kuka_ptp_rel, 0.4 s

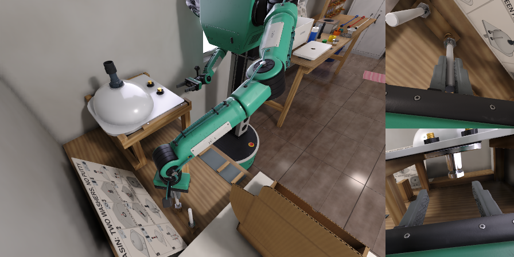R joints -46 1 -17 114 13 31 -23, 324 -130 149, 99 9 13, 9 -100 -1, 66. L joints 76 30 -102 42 95 -68 52, 760 386 129, 1 1 -100, 64 -77 0, 11. Torso joints 704. Base. Camera 879 667 751, -43 -56 -70, -76 65 -5

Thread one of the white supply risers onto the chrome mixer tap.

R: PTP_REL {A1 0.06, A2 -0.05, A3 0.01, A4 -0.01, A5 0.00, A6 -0.11, A7 -0.03}
L: PTP_REL {A1 6.62, A2 4.42, A3 -0.53, A4 19.42, A5 -3.70, A6 -4.00, A7 20.19}
L: GRIP(0.0)
